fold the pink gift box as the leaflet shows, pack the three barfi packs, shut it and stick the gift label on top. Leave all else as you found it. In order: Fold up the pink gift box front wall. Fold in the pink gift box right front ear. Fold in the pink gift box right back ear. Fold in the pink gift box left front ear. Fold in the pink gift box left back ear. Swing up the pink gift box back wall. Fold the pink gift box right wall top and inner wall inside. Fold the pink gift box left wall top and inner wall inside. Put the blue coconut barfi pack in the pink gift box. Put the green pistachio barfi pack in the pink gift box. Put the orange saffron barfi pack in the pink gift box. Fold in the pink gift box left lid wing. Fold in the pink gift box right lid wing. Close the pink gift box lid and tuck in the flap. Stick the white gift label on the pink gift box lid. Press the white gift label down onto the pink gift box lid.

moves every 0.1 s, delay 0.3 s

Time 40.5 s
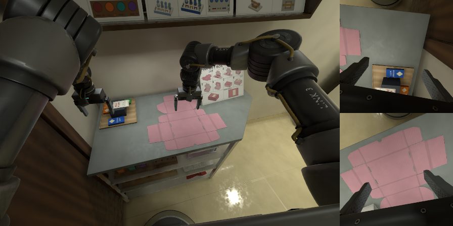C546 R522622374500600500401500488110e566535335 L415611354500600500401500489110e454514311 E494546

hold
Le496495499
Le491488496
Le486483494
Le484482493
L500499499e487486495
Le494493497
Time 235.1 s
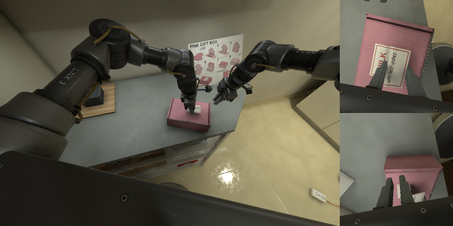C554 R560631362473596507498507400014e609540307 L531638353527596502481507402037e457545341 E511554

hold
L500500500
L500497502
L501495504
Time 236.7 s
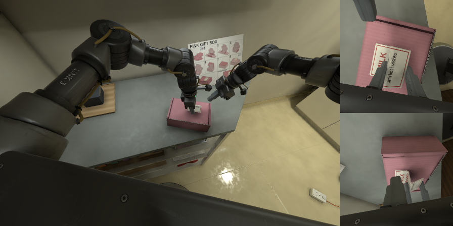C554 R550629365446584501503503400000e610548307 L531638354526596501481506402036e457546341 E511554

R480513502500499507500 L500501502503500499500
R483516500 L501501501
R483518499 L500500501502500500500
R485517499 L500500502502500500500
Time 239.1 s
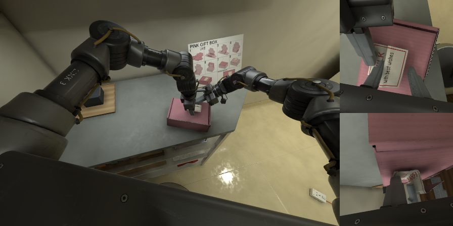C554 R533641368423564495508502400000e598568311 L531639354528596507482512402048e457546342 E511554

L498501488494500501500
L498502492496501501500
hold
L500501500499500500500
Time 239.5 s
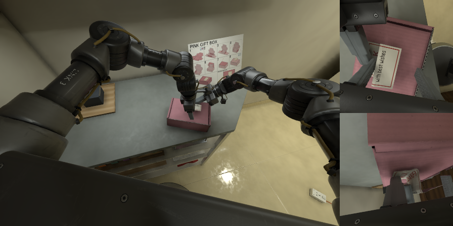C554 R533641368423564495508502400000e598568311 L530639352527596502482507402080e456546342 E511554

hold
hold
hold
L500500501
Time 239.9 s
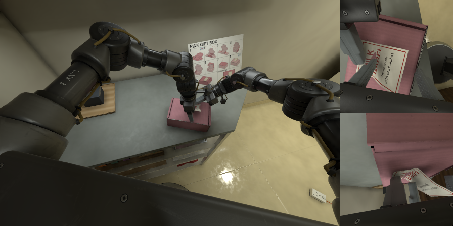C554 R532641368423564495508502400000e598568311 L530639349526597499481504402080e456547342 E511554

hold
hold
L501502504499500500460
L502503507
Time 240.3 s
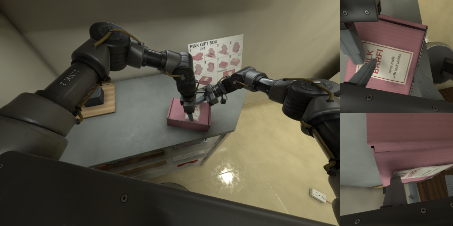C554 R533641368423564495508502400000e598568311 L530639349526597498481503402080e456547342 E511554

R500504500 L502504508498500501500
L501503507
L501503506
L501503505499500500500
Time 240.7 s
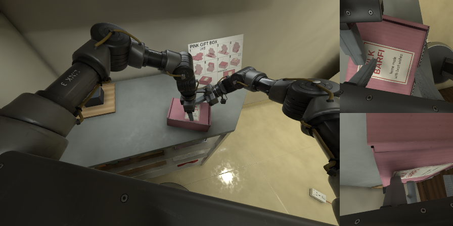C554 R533641368423564495508502400000e598568311 L530640351526597498481503402073e457547342 E511554

L501505503
L500507502
L500508501
L500506501
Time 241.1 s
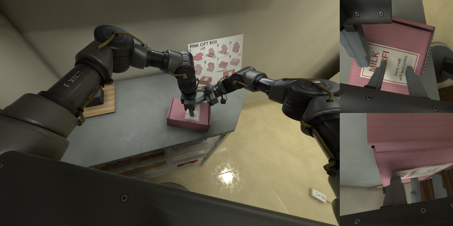C554 R532641368423564495508502400000e598568311 L531641353525597496481501402040e459548341 E511554

hold
hold
hold
R501501501 L497497501
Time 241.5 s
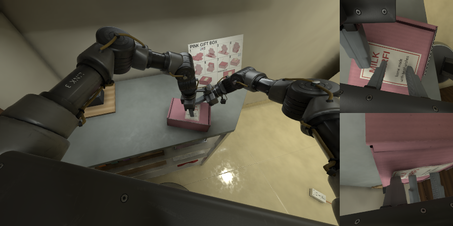C554 R533641368423564495508502400000e598568311 L531643354526597496481501402040e459550342 E511554

R501499501 L493489501500500500500
R500496501 L483483501502501498500
R499494499 L472482499503502497500
R498492499 L467483498504502497500
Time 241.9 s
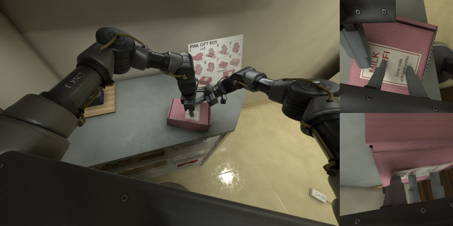C554 R532641368423564495508502400000e598568311 L531642353525597496481501402040e459549342 E511554

R499493499500501498514 L468486498504502497500
R500496499499503490500 L475490497503501498500
R502500498498506481500 L481493494502501499500
R501501497499508476500e493471508 L482493491502501499500
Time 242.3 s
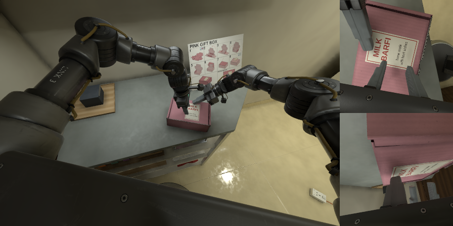C554 R532639368424564495508501400000e599566311 L521636353528596499479505402040e446544343 E511554

R501502496499508475500 L479492489502501499500
R500501496499508475500 L476492488502501498500
R500502497498508474500 L476492488502501498500
R500502497498508474500 L477492489502502498500e473492496
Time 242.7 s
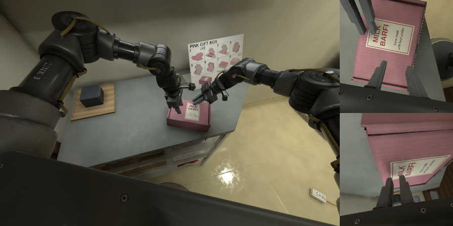C554 R532639367439579499501499400014e598559312 L512632351530595503478510403040e434541343 E511554

R501503497499508475500 L478492490502502499500e476490495
R501503497499507478500 L477492489502501499500
R501505497499506482500 L477492488503501499500
R500507499499503489500 L477492488503501498500
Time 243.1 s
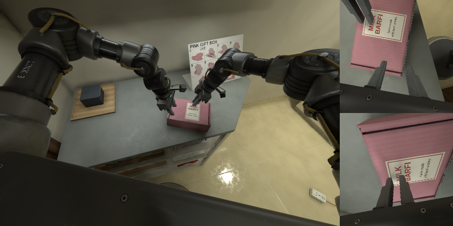C554 R533639366470595502489499401014e587550316 L503629346533594505477514404040e424539342 E511554

R500510499 L478493489502501498500
R501509500 L481493491502501499500
R501506499500500500495 L485494492
R500498495 L491497495501501500500
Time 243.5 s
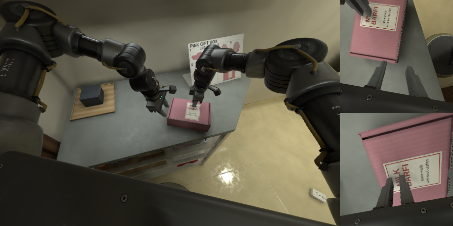C554 R533640365495600503481502402014e573547318 L494625341535593509475518405040e413535339 E511554

R499492489
R497491483
R495495477e516491499
R496500477e513495499
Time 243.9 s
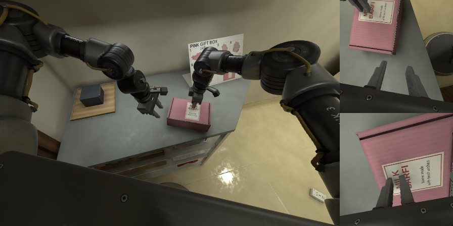C554 R533642364496600503481502402012e572548319 L487622338537592510475521406040e405534337 E511554

R497503482
R498507490
R499509497
R499508500
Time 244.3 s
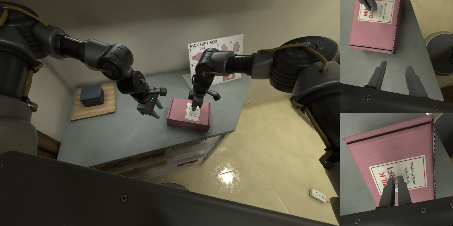C554 R532641356495600503481502402008e577545318 L487623338537592510474521406040e405535337 E511554

R500505500500500500540
R498498501500500500540
R496492502500500501540
R493491504500500501540
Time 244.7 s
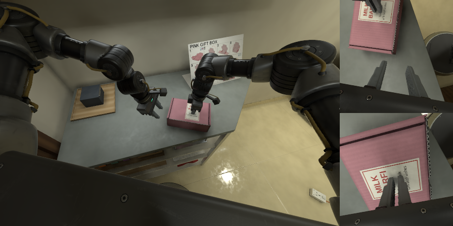C554 R531643354496600502481502402008e578547318 L487623338537592510474521406040e405535337 E511554

R492495504500500500540
R491499504500500500540
R491500505500500500536
R492503505
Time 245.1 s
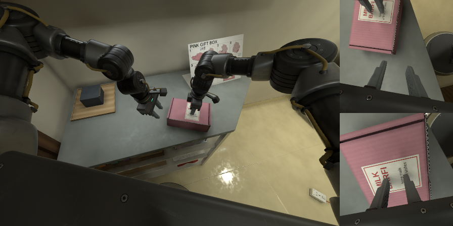C554 R530641354495600503481502402037e577546318 L487623338537593510474521406040e405535337 E511554

R494506503
R497509501
R500507500
R502498500
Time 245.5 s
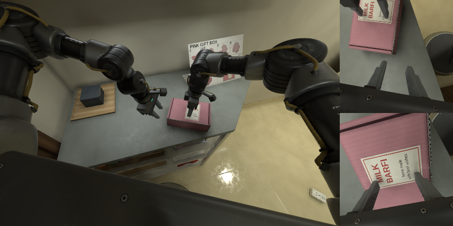C554 R526641356495600503481502402081e573547318 L487623338537592510474521406040e405535337 E511554

R505493499
R513492498
R521495496
R526499495
